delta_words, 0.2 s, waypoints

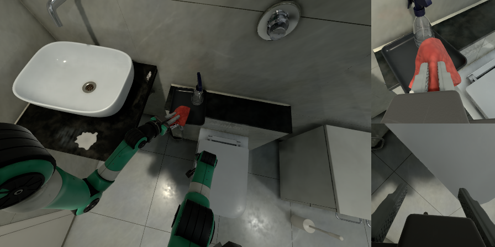R 82 797 64, 0 100 0, 50 0 -87, 80. L -49 633 287, 54 56 63, 76 0 -65, 13. Base. Camera 1465, 0 93 36, 100 0 0

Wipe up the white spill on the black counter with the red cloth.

R right 0 tipaway 0 L left 31 up 42 near 28 tipaway 1 ccw 2 tipright 1 close 6 B500500500
